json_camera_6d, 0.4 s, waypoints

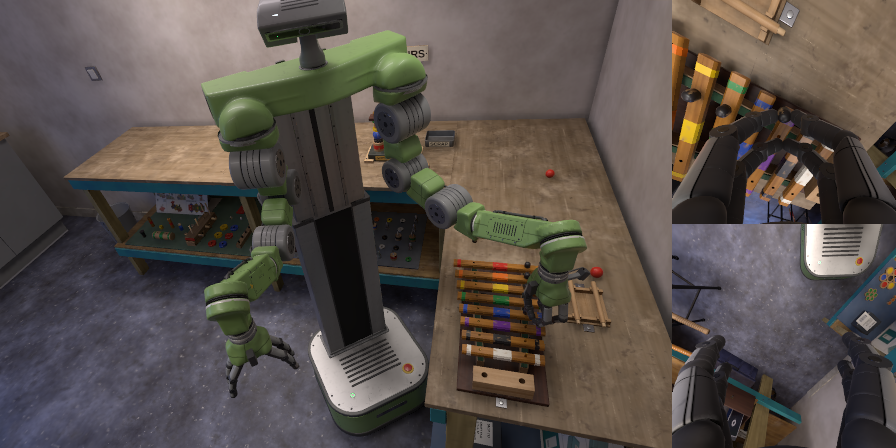R -169 340 923, 15 77 63, 91 -35 21, 126, tips 18 -74 147, 18 74 147, -18 74 147, -18 -74 147. L 498 225 973, 16 77 62, 17 60 -78, 11, tips 18 13 147, 18 -14 146, -18 -8 144, -18 6 145. Base. Camera 955, -15 -77 -62
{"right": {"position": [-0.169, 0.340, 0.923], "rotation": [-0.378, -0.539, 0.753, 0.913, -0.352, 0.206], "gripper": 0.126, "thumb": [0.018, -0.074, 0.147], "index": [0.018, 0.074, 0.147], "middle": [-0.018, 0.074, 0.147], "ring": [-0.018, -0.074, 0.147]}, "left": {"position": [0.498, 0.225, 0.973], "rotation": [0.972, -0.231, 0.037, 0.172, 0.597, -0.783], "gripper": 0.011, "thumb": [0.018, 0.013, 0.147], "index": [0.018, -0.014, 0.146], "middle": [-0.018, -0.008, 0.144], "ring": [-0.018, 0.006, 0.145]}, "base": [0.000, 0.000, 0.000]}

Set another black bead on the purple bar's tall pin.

{"right": {"position": [-0.169, 0.340, 0.923], "rotation": [-0.378, -0.539, 0.753, 0.913, -0.352, 0.206], "gripper": 0.126, "thumb": [0.018, -0.074, 0.147], "index": [0.018, 0.074, 0.147], "middle": [-0.018, 0.074, 0.147], "ring": [-0.018, -0.074, 0.147]}, "left": {"position": [0.449, 0.222, 0.969], "rotation": [0.962, -0.259, 0.086, 0.228, 0.590, -0.775], "gripper": 0.000, "thumb": [0.018, 0.008, 0.145], "index": [0.018, -0.005, 0.144], "middle": [-0.018, -0.006, 0.144], "ring": [-0.018, 0.004, 0.144]}, "base": [0.000, 0.000, 0.000]}
